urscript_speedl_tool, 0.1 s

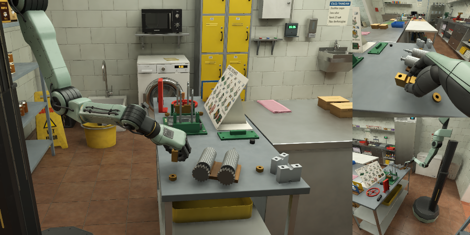R -1 536 1123, 8 84 54, 99 0 -15, 18, tips 20 37 149, 27 74 150, 5 74 150, -16 74 145. Base. Camera 1460, 0 33 94, 100 0 0

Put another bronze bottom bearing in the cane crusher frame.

speedl(in_tool([0.196, -0.018, -0.062, -0.29, -0.02, 0.47]), a=5)
rq_move(247)
set_thumb([0.000, 0.000, 0.000])
set_index([0.000, 0.000, 0.000])
set_middle([0.000, 0.000, 0.000])
set_ring([0.000, 0.000, 0.000])
set_base([0.000, 0.000, 0.00])
